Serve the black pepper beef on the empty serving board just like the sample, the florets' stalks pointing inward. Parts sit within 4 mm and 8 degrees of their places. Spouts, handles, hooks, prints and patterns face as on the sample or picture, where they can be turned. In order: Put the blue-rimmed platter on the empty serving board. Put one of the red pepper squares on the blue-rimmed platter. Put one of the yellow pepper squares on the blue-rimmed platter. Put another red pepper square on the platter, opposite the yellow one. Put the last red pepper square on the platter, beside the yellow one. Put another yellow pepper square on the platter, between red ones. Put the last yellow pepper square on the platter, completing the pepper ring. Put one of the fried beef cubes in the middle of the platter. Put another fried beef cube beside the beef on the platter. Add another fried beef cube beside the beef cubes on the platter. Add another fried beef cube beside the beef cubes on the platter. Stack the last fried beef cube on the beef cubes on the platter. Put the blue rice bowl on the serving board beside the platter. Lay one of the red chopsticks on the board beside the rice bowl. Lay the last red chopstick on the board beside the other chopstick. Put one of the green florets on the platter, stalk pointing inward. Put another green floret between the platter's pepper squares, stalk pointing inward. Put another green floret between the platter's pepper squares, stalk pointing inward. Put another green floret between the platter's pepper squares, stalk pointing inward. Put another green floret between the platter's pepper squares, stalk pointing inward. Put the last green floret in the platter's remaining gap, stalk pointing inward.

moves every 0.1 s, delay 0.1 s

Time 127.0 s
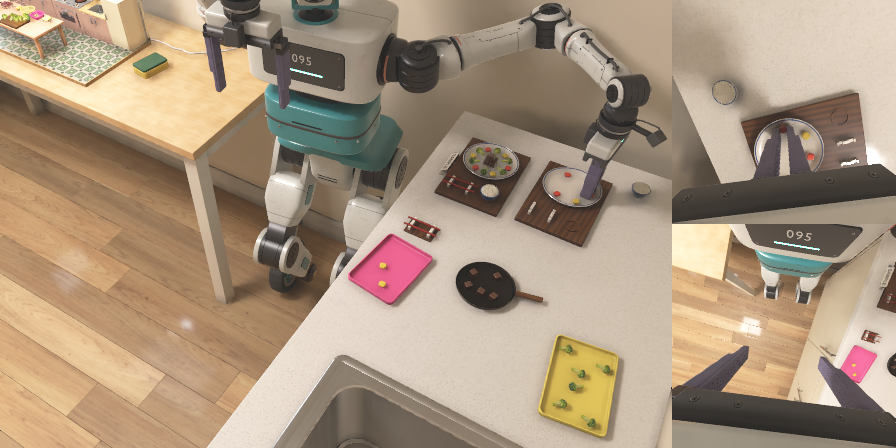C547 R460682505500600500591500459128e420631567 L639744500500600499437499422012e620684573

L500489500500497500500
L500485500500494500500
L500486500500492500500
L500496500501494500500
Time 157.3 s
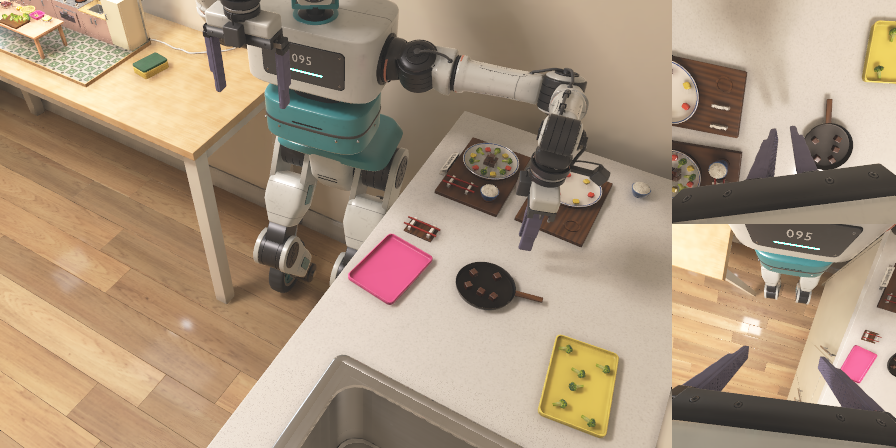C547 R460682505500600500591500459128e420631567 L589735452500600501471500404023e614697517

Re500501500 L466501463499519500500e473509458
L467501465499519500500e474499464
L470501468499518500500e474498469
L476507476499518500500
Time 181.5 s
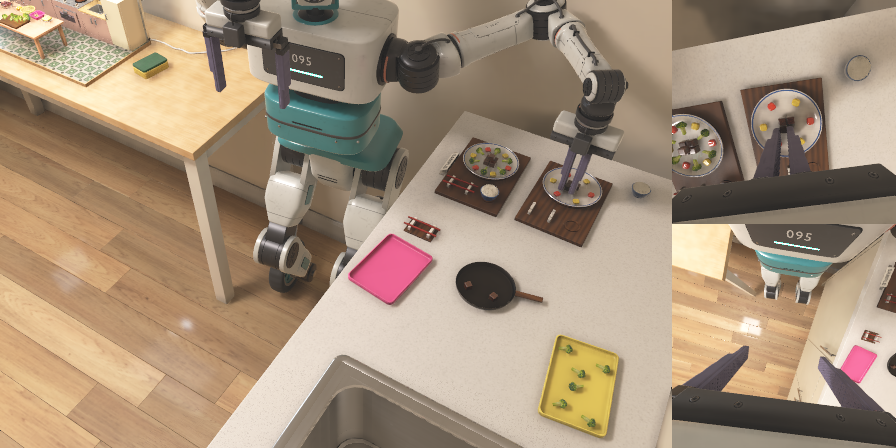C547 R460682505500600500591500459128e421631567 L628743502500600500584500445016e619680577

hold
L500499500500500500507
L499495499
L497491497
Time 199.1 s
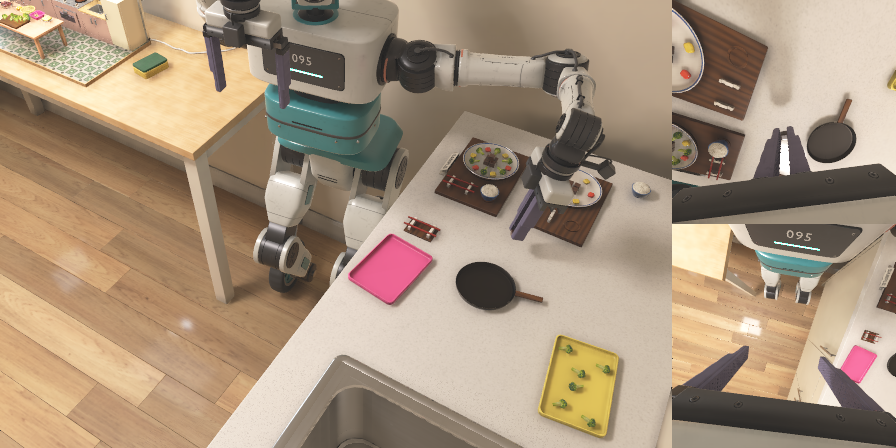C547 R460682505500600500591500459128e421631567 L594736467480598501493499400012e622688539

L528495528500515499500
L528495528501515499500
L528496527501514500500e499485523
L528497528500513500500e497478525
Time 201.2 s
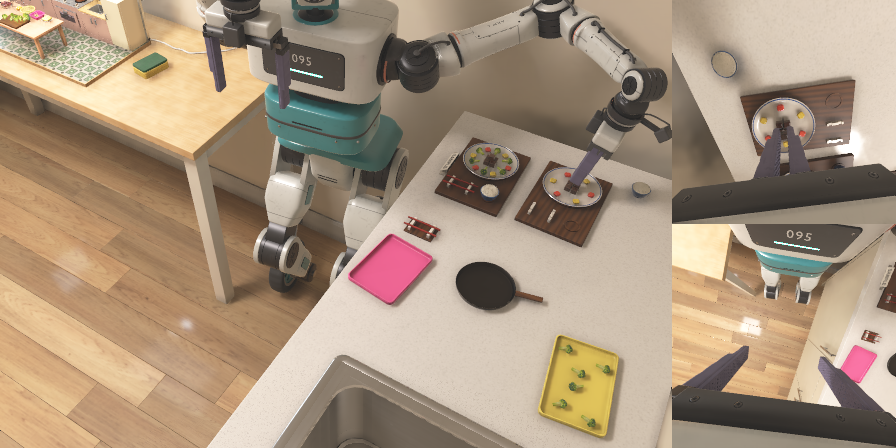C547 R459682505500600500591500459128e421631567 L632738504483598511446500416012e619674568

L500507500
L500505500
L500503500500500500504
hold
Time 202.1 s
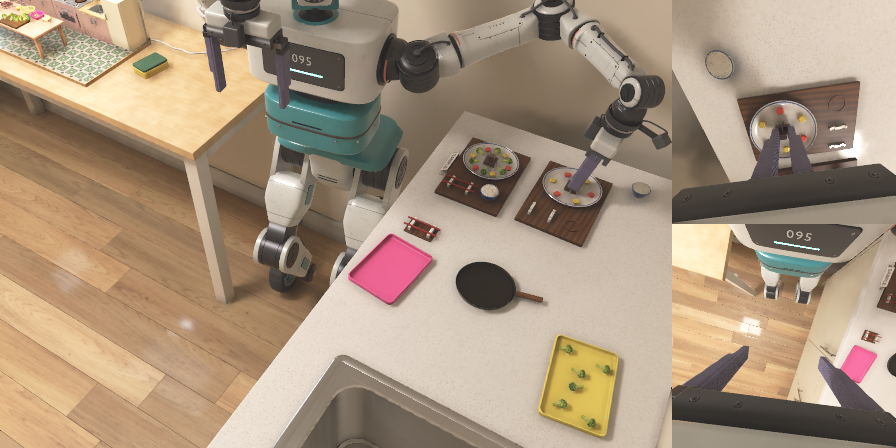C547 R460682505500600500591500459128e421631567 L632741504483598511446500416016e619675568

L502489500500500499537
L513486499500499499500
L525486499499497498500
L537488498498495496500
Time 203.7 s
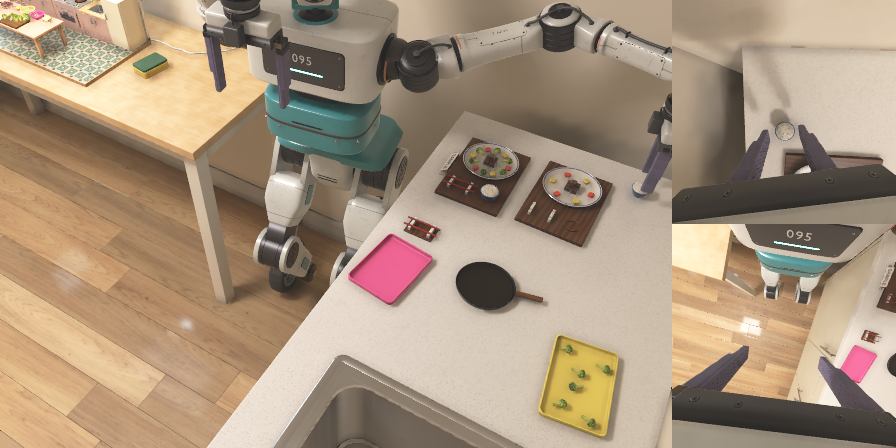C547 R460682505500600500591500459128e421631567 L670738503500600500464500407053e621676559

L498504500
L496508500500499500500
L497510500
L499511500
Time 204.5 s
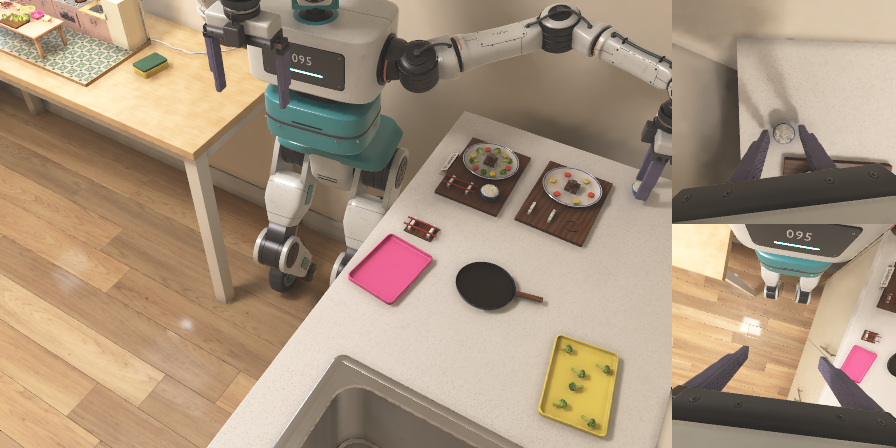C547 R460682505500600500591500459128e421631567 L669744503500600500465500406053e621678561

hold
L500501500
L500500501500500500497
hold
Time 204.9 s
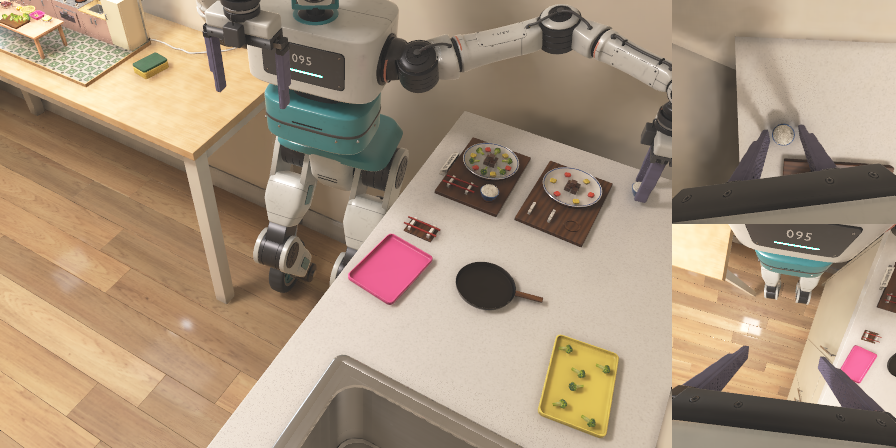C547 R460682505500600500591500459128e421631567 L669745503500600500464500407053e621679561

L500500500
hold
hold
L500500500500500500497
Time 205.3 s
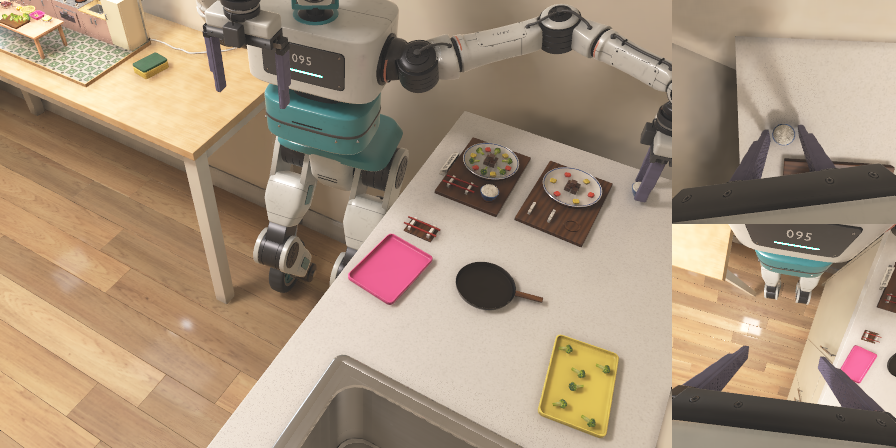C547 R460682505500600500591500459128e421631567 L669745503500600500464500407050e621679561

hold
L500500500500500500497
hold
L500500500500500500497
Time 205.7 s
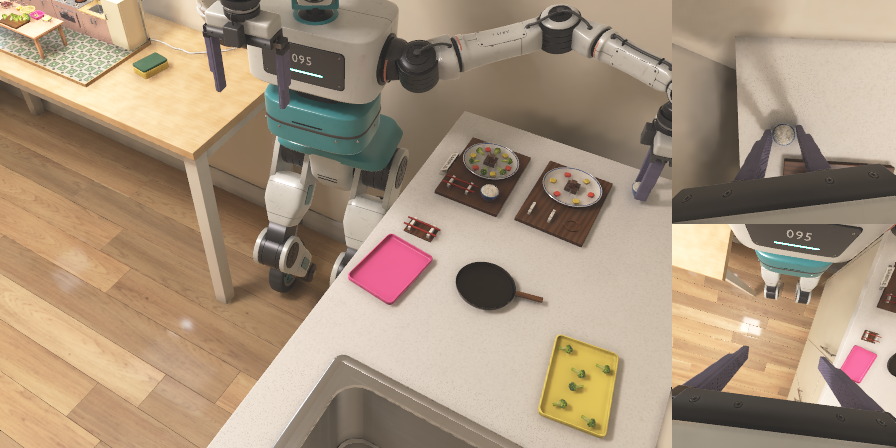C547 R460682505500600500591500459128e421631567 L669745503500600500464500407044e621679561

hold
L500500500500500500497
hold
L500500500500500500497
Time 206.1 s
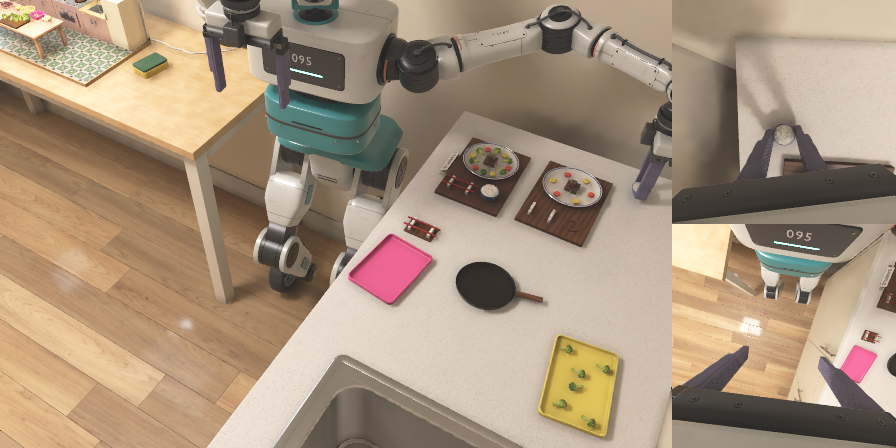C547 R460682505500600500591500459128e421631567 L669745503500600500464500407039e621679561

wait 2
L500499500
L499495499
L496490498
L488488493
L478487487
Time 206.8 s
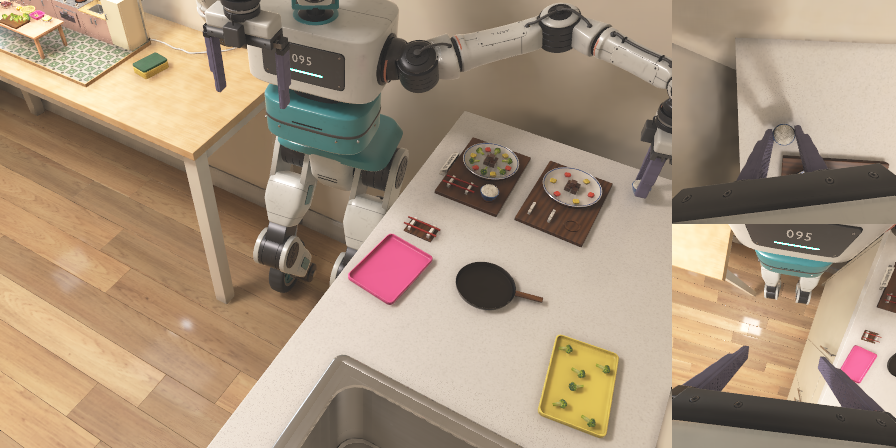C547 R460682505500600500591500459128e421631567 L667741502500600500465500407039e621677561

L468488481500499500500
L462489478
L460490476500498501500
L459491475e498493493
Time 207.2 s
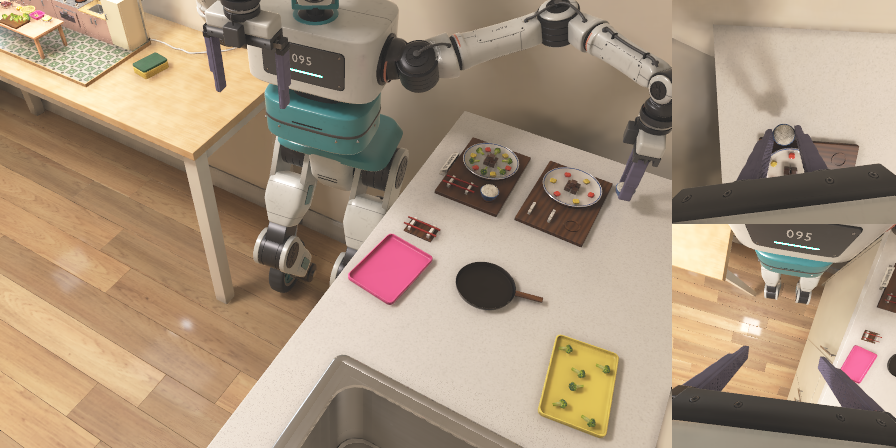C547 R459682505500600500591500459128e421631567 L651736492501600500466500406039e620674561

L458493475500499501500
L459495476500498501500
L463497478
L468499480499499500500
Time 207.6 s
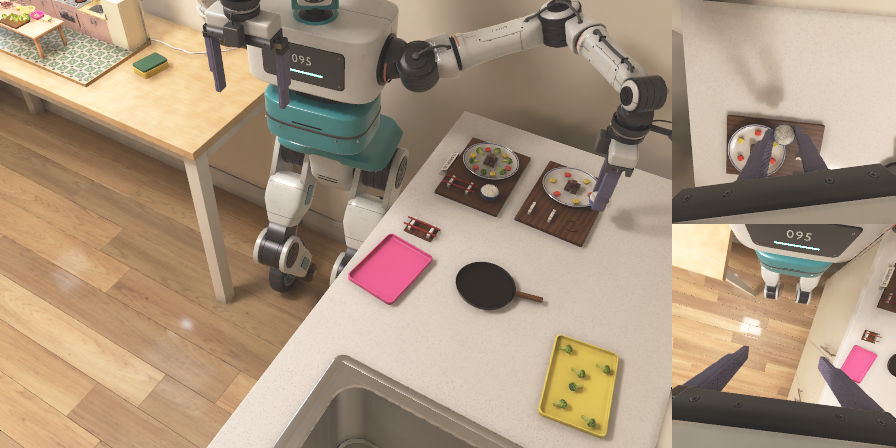C547 R459682505500600500591500459128e421631567 L633734482500600501469501405039e620673555

L474503484
L482508489
L491510494500500501500
L497509499
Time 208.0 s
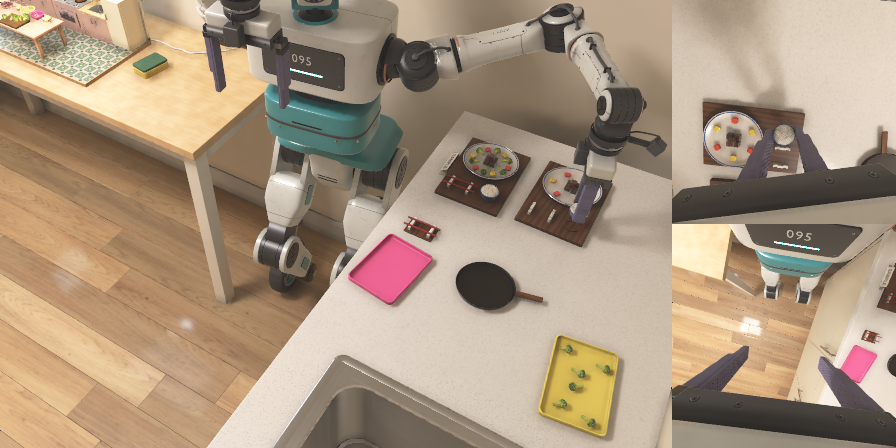C547 R460682505500600500591500459128e421631567 L625737477500600500469500405039e620673552

L500506500
hold
hold
hold
L500504501
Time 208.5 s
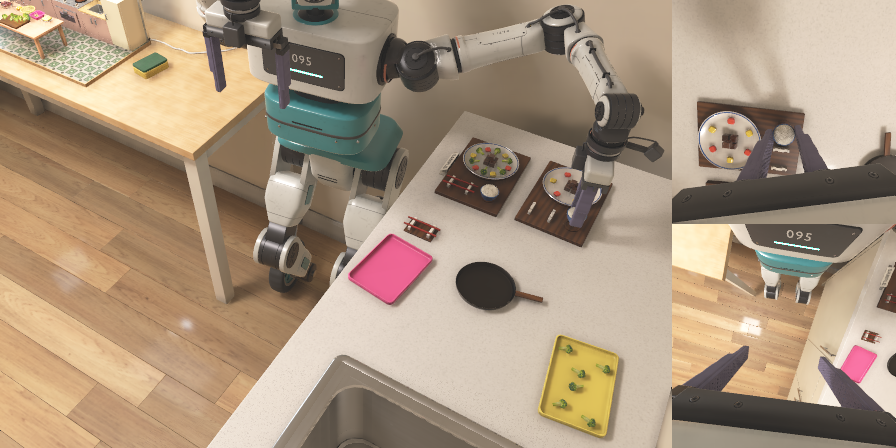C547 R460682505500600500591500459128e421631567 L625738477500600500469500405039e620674552

L500507501
L500508501
L500507500
L500505500
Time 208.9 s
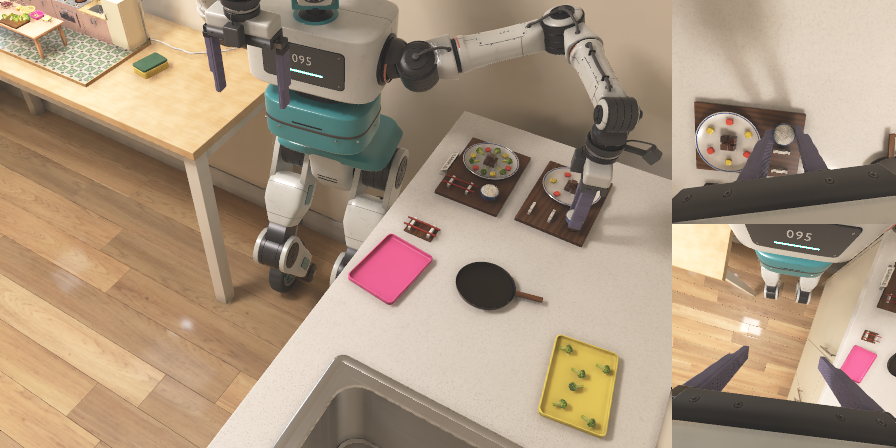C547 R460682505500600500591500459128e421631567 L625741477500600500469500405039e620674552

L500504500500500500508
hold
hold
hold
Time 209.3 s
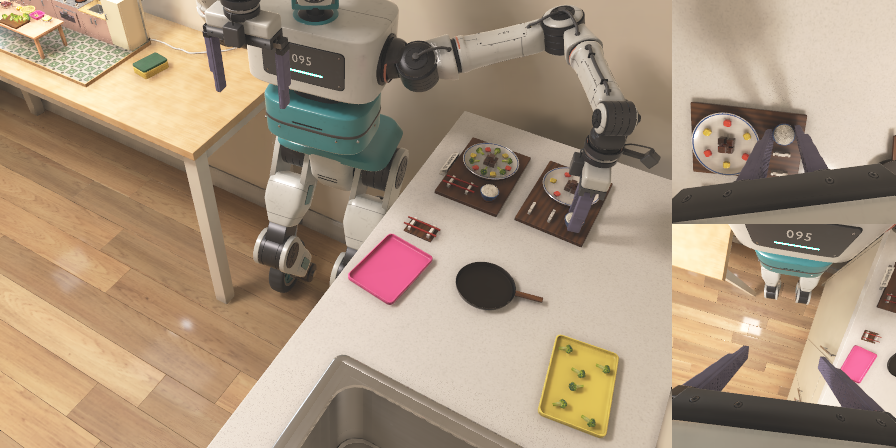C547 R460682505500600500591500459128e421631567 L625742477500600500469500405047e620674552

L500499500
L500494500
L498488500
L487485499
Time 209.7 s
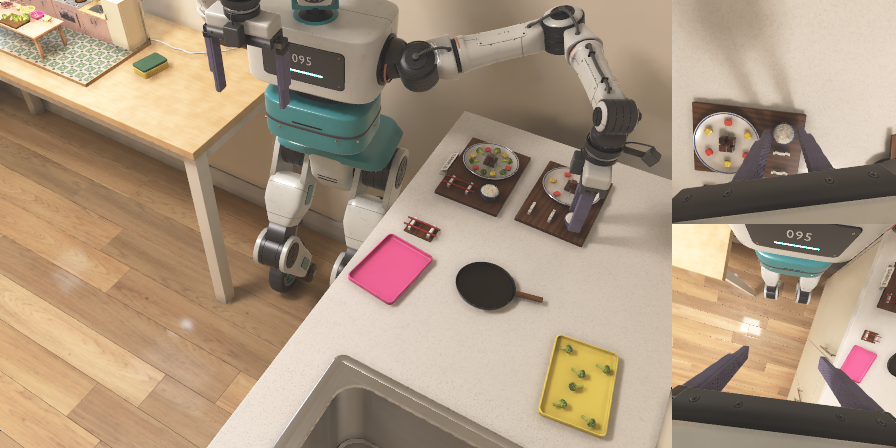C547 R460682505500600500591500459128e421631567 L624740477500600500469500405047e620674552

L474485498500501500497
L461489497500502500500
L451493497500503500500
L447497497500504501497
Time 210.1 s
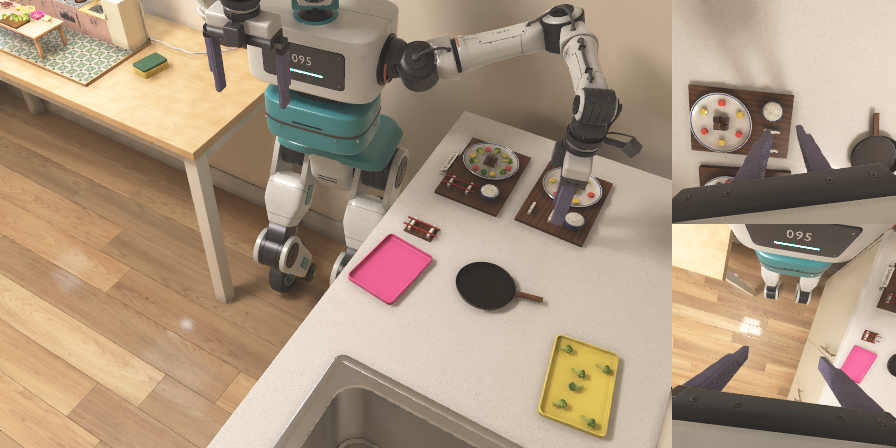C547 R460682505500600500591500459128e421631567 L608735476501600500466500406044e620673550

L447498496500505501500
L447499496501506501497
L447499496501506501500
L447500496500506501497
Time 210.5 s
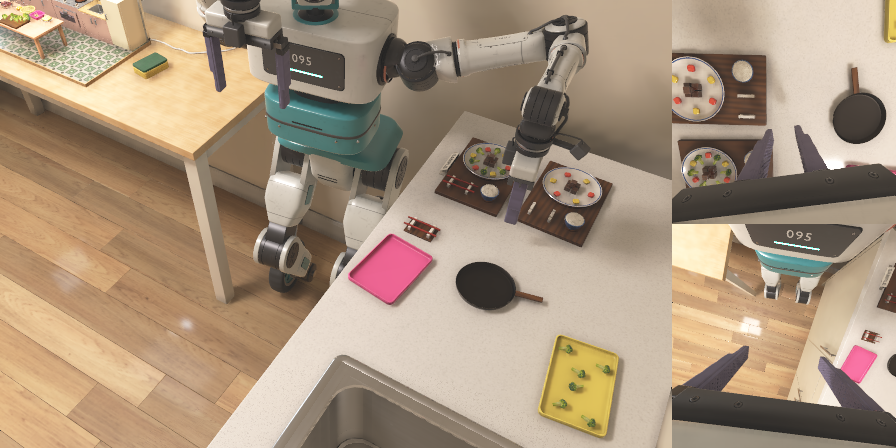C547 R460682505500600500591500459128e421631567 L585734475501600500459500409039e620677540

L449501497500505501500
L461501497500504501497
L475501498500503501500
L481501499500502500497
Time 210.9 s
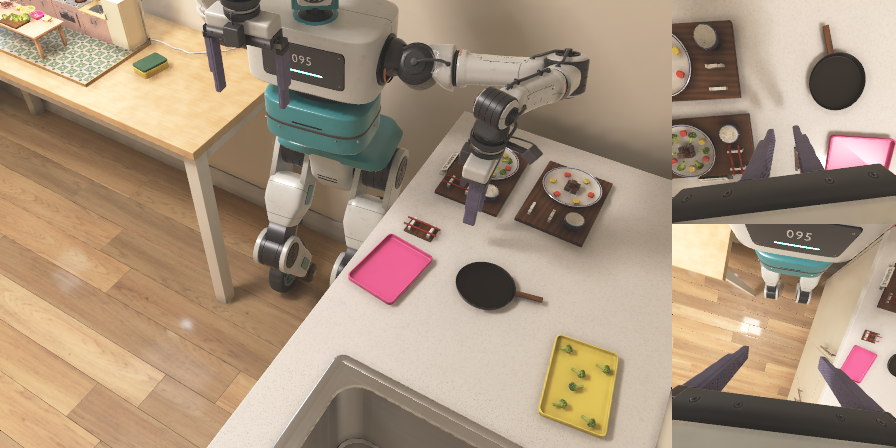C547 R460682505500600500591500459128e421631567 L567734474500600500453500412033e618688526

L481501499500502500500
L481502498500502501497
Re500500500 L480502498500502501500e488519478
Re500500500 L475502499500502500497e486510477
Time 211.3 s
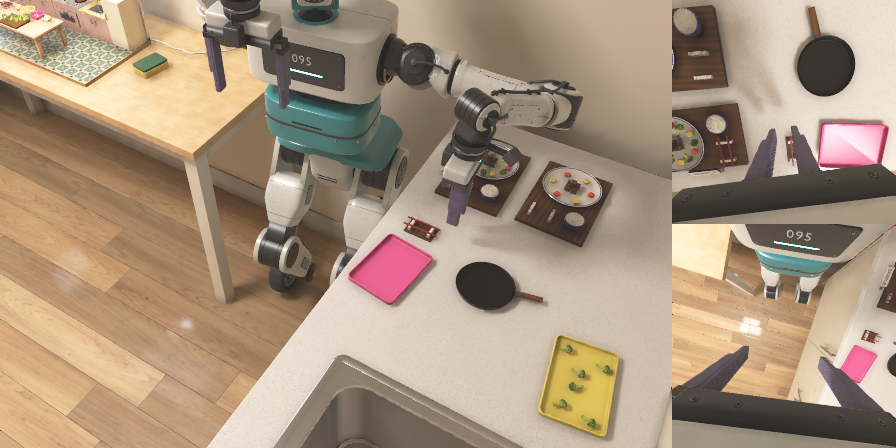C547 R460682505500600500591500459128e421631567 L559735474500600500450500413027e613699515

L472502499500502499500e485505476
L473505500500502500497e485503479
L476510501500502501500e488504485
L481513502500502501497e494505492
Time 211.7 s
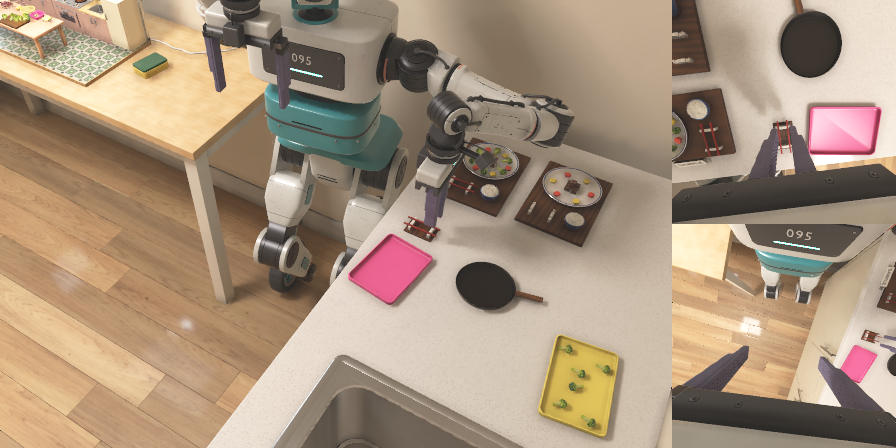C547 R459682505500600500591500459128e421631567 L547737474500600500448500415021e607702506

L489512503
L496509503500500500497
L499505501
L500501500500500500497
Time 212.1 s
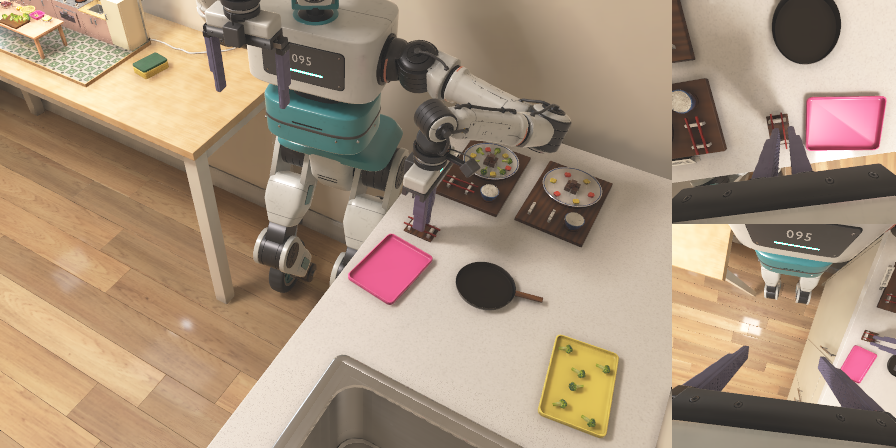C547 R460682505500600500591500459128e421631567 L544741475500600500447500415015e606703505

L500500500
hold
L500502500
L500506500
L500508500
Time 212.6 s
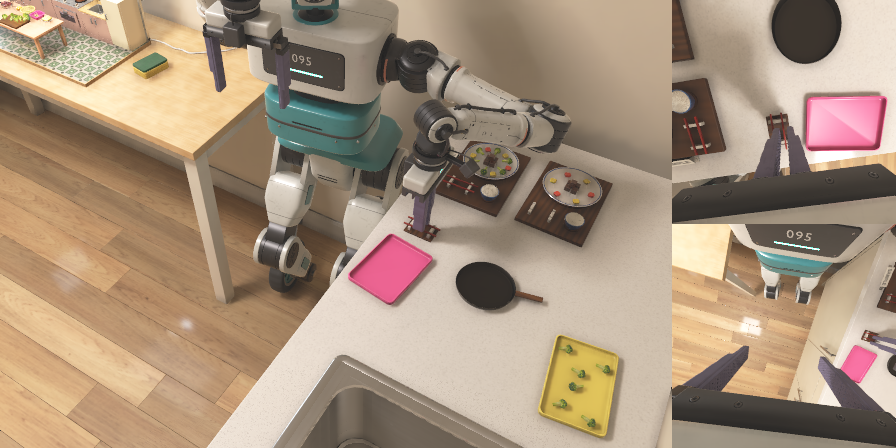C547 R460682505500600500591500459128e421631567 L544742475500600500447500415012e607703506

L500509500
L500508500
L499505500
L500503500
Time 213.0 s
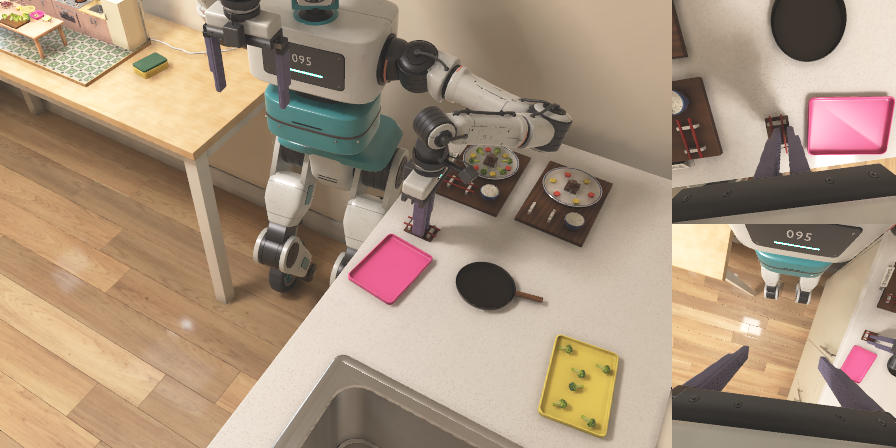C547 R460682505500600500591500459128e421631567 L544746475500600500447500415012e607703507

hold
hold
L500500500500500500497
hold
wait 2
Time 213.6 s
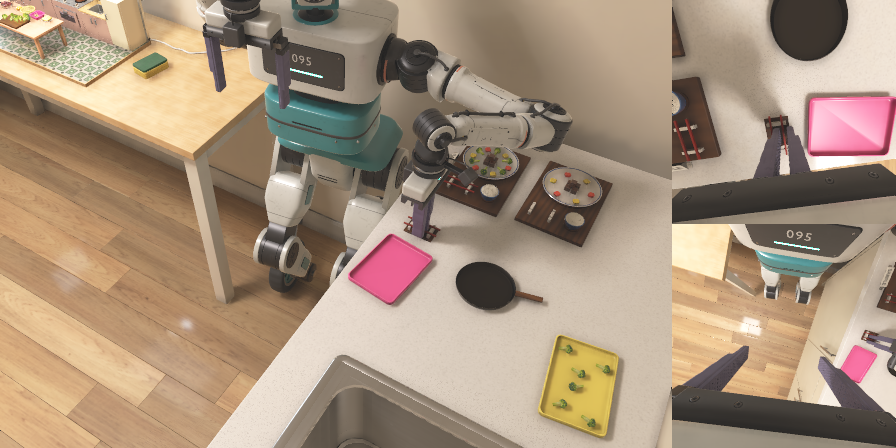C547 R460682505500600500591500459128e421631567 L544746475500600500447500415012e607703507

hold
L499499500500500501497
hold
L500500500500500500497
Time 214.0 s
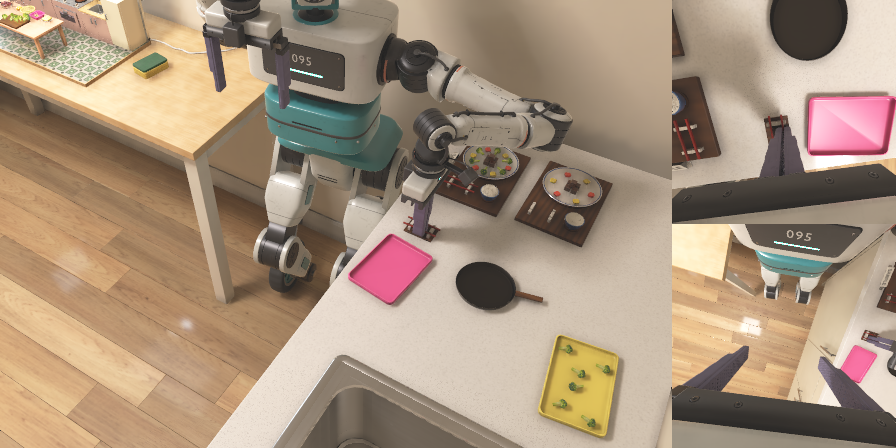C547 R460682505500600500591500459128e421631567 L544746475499600500447500415003e608703507

L501500500
L502496501
L504491501500500500507
L515489502
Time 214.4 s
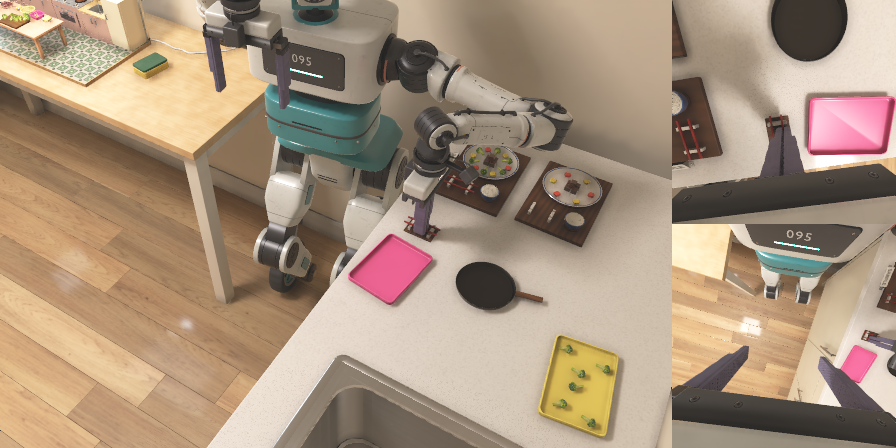C547 R460682505500600500591500459128e421631567 L545744475500600500447500415002e608702507

L527489504
L538490507
L545491508
L548492508
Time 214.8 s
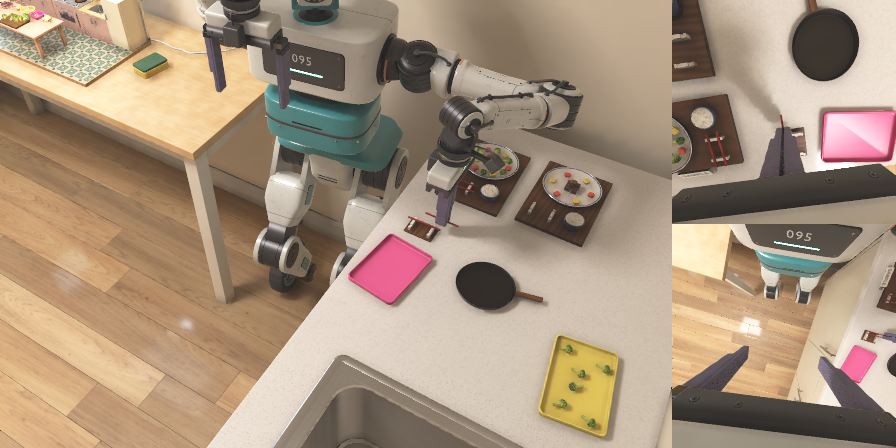C547 R460682505500600500591500459128e421631567 L560740477499600500447499415003e617694522

L549493508
L550494508500501499500
L549494508e506486540
L549495507e503491534
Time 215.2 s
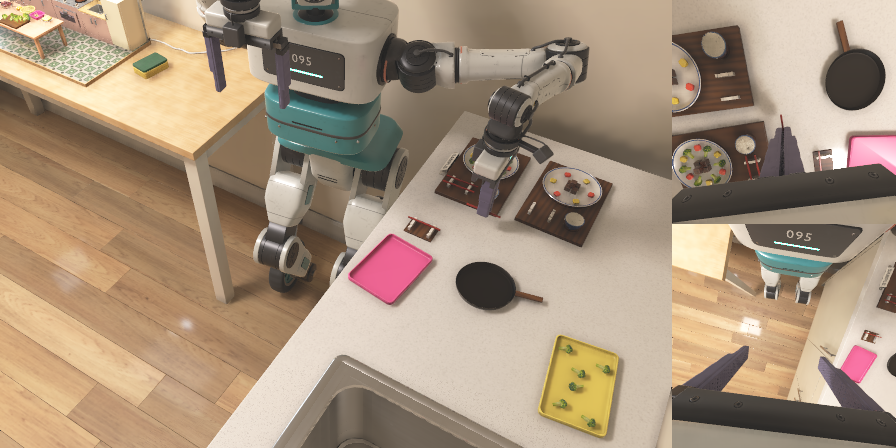C547 R459682505500600500591500459128e421631567 L582737481500600500446500416003e622684543

L549497507
L546499508
L540500507
L532504505
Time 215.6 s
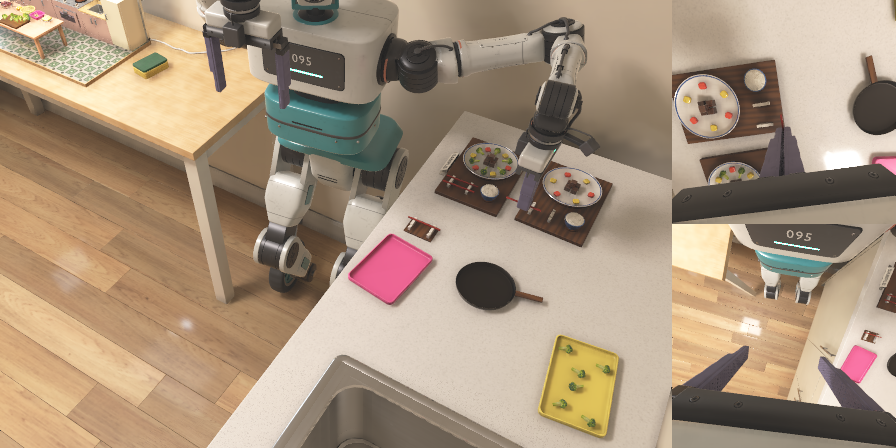C547 R460682505500600500591500459128e421631567 L602736484499600500446499416003e622682555

L524507504
L514509502
L504509500500501500500
L500507500
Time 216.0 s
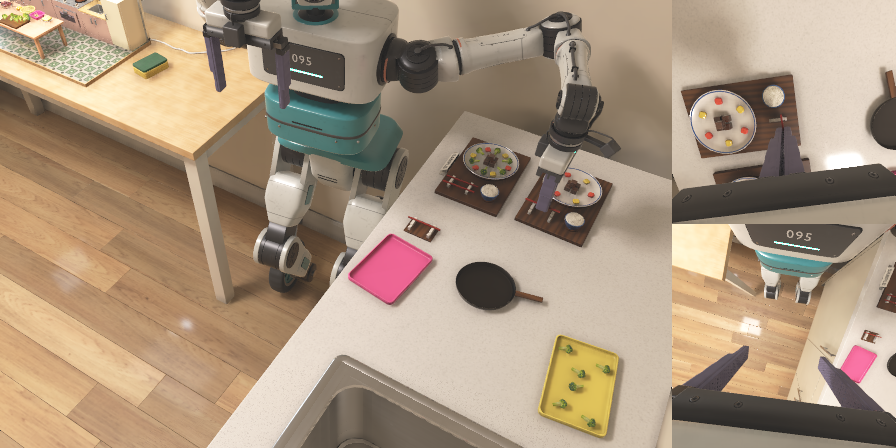C547 R460682505500600500591500459128e421631567 L609740485500600500446500416003e622681558

L499503500500500500500
hold
hold
L500504499
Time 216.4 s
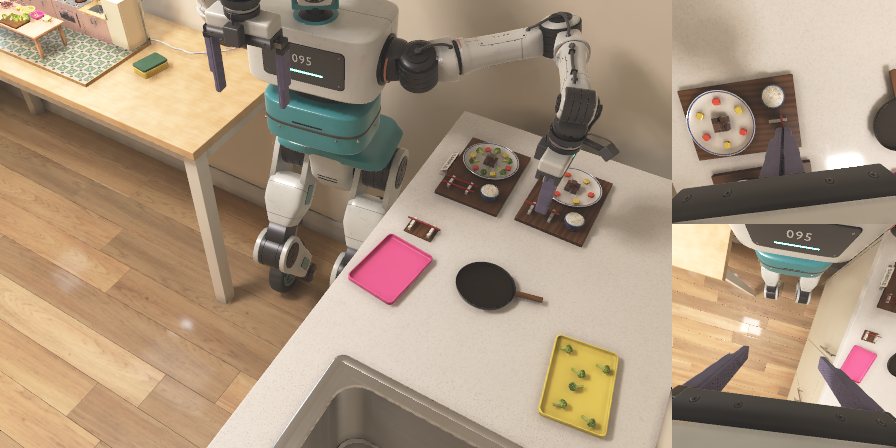C547 R460682505500600500591500459128e421631567 L609741485500600500446500416003e622681558

L499507499
L499508499
L500507500
L500505500
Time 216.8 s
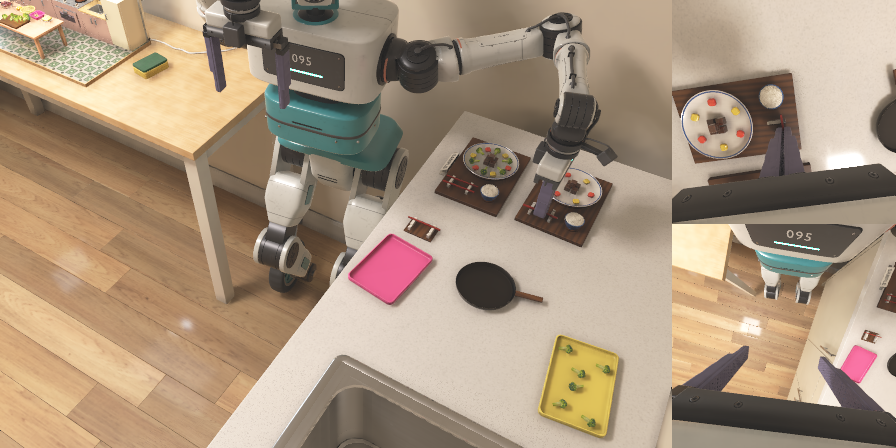C547 R460682505500600500591500459128e421631567 L609744484500600500446500416003e622681558

L500503500500500500510
L500502500500500500506
hold
hold
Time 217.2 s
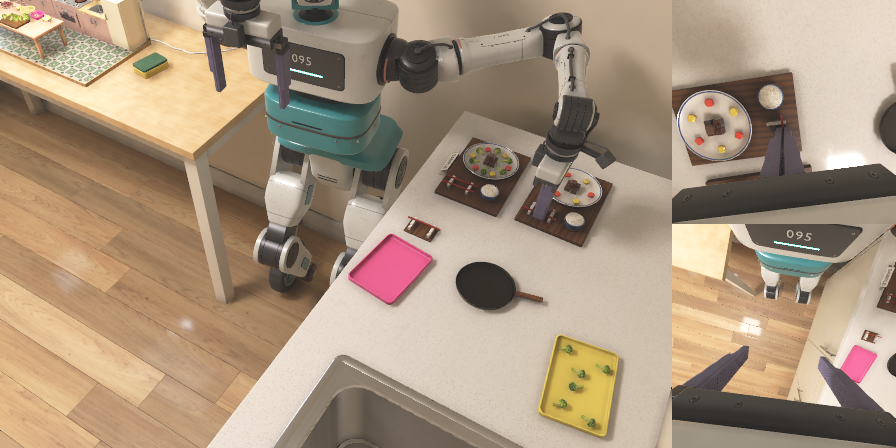C547 R460682505500600500591500459128e421631567 L609745484500600500446500416012e622681558

hold
hold
L500499500500500500505
L500494500
L498489500
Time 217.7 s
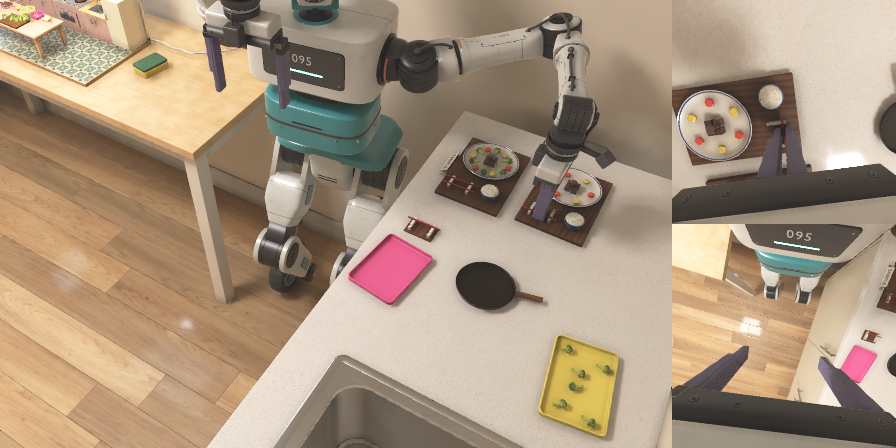C547 R460682505500600500591500459128e421631567 L609744484500600500446500416008e622681558

L487488498
L475489496
L463490495
L455492494
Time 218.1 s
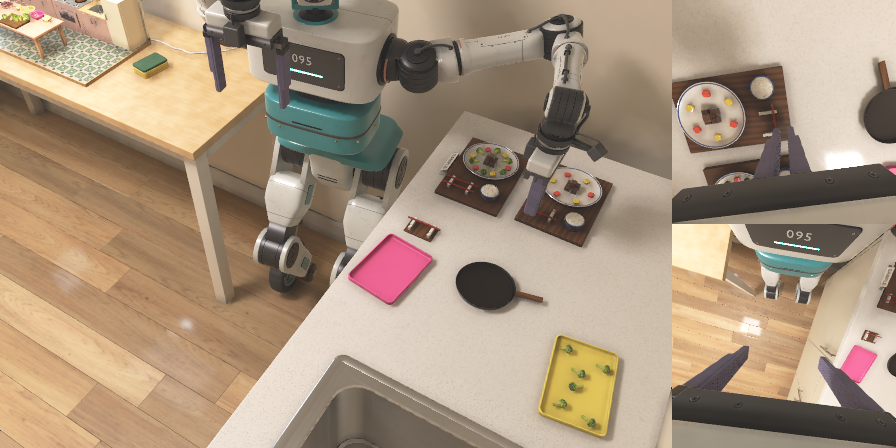C547 R460682505500600500591500459128e421631567 L599738483500600500446500416013e622682554

L452493494e500510469
L452495494
L452496493
L451497493500499500500
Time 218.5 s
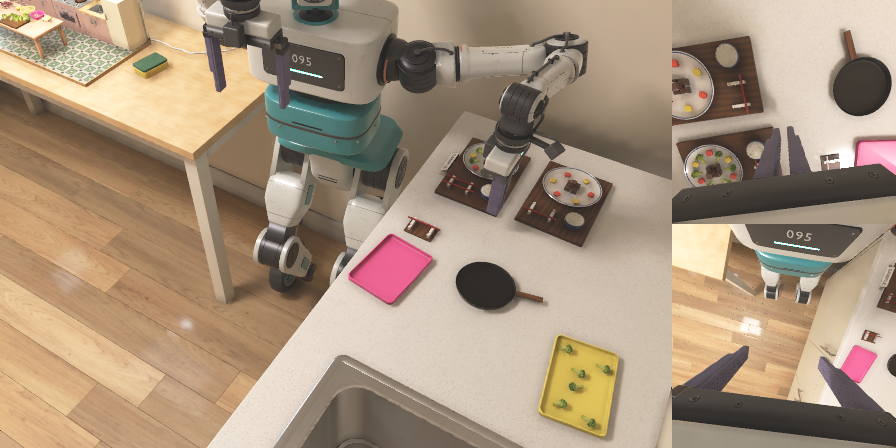C547 R460682505500600500591500459128e421631567 L577736480500600500446500416013e621686538

L451498494
L452499494
L456501495
L462503496
